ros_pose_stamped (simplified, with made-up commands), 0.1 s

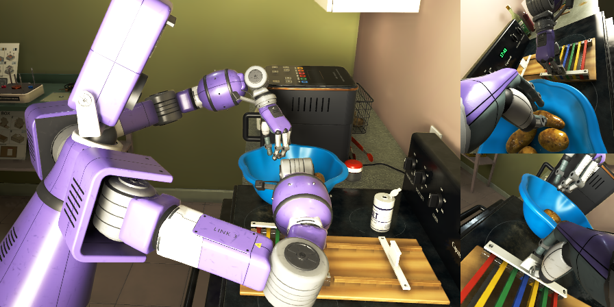R 507 -114 71, 5 3 -100, 63 77 6, 1, tips 15 38 124, 23 54 125, 6 54 125, -10 42 56. L 588 56 171, 0 0 -100, -3 100 0, 16, tips 15 -32 125, 23 -63 126, 6 -62 126, -10 -40 66. Base. Camera -136 -852 693, 49 77 -41, 84 -54 0
right_pose: {position: {x: 0.5070, y: -0.1136, z: 0.0709}, orientation: {x: 0.338, y: 0.941, z: 0.025, w: 0.018}}
right_gripper: {position: 0.0013}
right_thumb: {thumb_x: 0.0148, thumb_y: 0.0375, thumb_z: 0.1236}
right_index: {index_x: 0.0230, index_y: 0.0538, index_z: 0.1251}
right_middle: {middle_x: 0.0060, middle_y: 0.0540, middle_z: 0.1250}
right_ring: {ring_x: -0.0100, ring_y: 0.0423, ring_z: 0.0562}
left_pose: {position: {x: 0.5877, y: 0.0563, z: 0.1713}, orientation: {x: 0.017, y: -1.000, z: 0.002, w: 0.001}}
left_gripper: {position: 0.0159}
left_thumb: {thumb_x: 0.0151, thumb_y: -0.0315, thumb_z: 0.1247}
left_index: {index_x: 0.0232, index_y: -0.0627, index_z: 0.1258}
left_middle: {middle_x: 0.0063, middle_y: -0.0621, middle_z: 0.1256}
left_ring: {ring_x: -0.0101, ring_y: -0.0399, ring_z: 0.0662}
base: {forward: 0.0000, left: 0.0000, turn_left: 0.000}

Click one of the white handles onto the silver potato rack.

right_pose: {position: {x: 0.5071, y: -0.1137, z: 0.0691}, orientation: {x: 0.338, y: 0.941, z: 0.025, w: 0.018}}
right_gripper: {position: 0.0000}
right_thumb: {thumb_x: 0.0162, thumb_y: 0.0499, thumb_z: 0.1193}
right_index: {index_x: 0.0216, index_y: 0.0468, index_z: 0.1224}
right_middle: {middle_x: 0.0055, middle_y: 0.0490, middle_z: 0.1228}
right_ring: {ring_x: -0.0099, ring_y: 0.0415, ring_z: 0.0567}
left_pose: {position: {x: 0.5875, y: 0.0561, z: 0.1716}, orientation: {x: 0.017, y: -1.000, z: 0.002, w: 0.001}}
left_gripper: {position: 0.0160}
left_thumb: {thumb_x: 0.0151, thumb_y: -0.0314, thumb_z: 0.1247}
left_middle: {middle_x: 0.0063, middle_y: -0.0618, middle_z: 0.1256}
left_ring: {ring_x: -0.0101, ring_y: -0.0399, ring_z: 0.0663}
base: {forward: 0.0000, left: 0.0001, turn_left: 0.000}
